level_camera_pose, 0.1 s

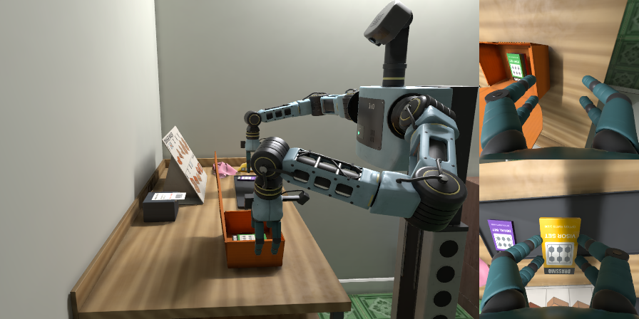R 56 390 1573, 0 100 1, 0 1 -100, 49, tips 19 -31 130, 19 34 131, -19 33 131, -19 -32 131. L 55 359 789, -3 93 37, 6 37 -93, 67, tips 19 41 131, 19 -42 131, -19 -42 131, -19 42 131. Base. Camera 490, 0 22 98, 100 1 0
R514597643500600501500501400049t500500500i500500500m500500500r500500500 L514590447497593537506537407067t500500500i500500500m500500500r500500500 B500500500

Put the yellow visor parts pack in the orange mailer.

R514594625500600500500500400034t500512497i500480495m500480495r500520496 L514590447497593538506538408067r500501500
